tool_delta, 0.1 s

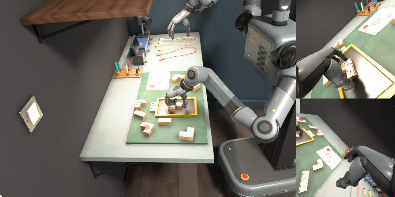R 114 575 1334, 1 100 0, -99 1 -12, 73, tips 17 2 124, 28 91 125, 6 92 125, -17 92 121. L 47 784 969, 1 100 0, 97 -1 -25, 49, tips 17 -2 124, 27 -90 125, 6 -44 75, -13 -41 67. Camera 827, -7 60 80, 99 12 0

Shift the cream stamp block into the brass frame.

R500500500500500500501t500500500i500500500m500501500r500500500 L500500500500500500495t500495500i499507500m500500500r500500500
